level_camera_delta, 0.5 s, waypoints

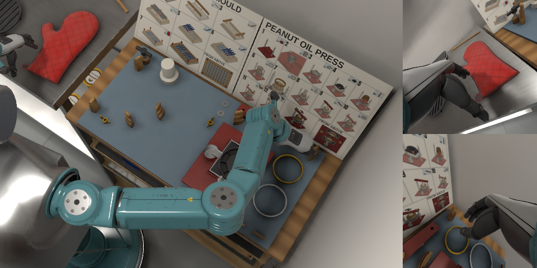R 267 1231 471, 8 99 14, 91 -2 -41, 24, tips 15 27 125, 24 67 126, 7 66 125. L -585 1265 787, 0 100 0, -42 0 -91, 96, tips 15 12 123, 21 -106 124, 4 -106 125. Base. Camera 1387, -1 92 38, 100 1 0

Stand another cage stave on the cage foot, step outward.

R573535517509538493499t500500500i500500500m500500500 L500500500t500500500m500500500 B500500500
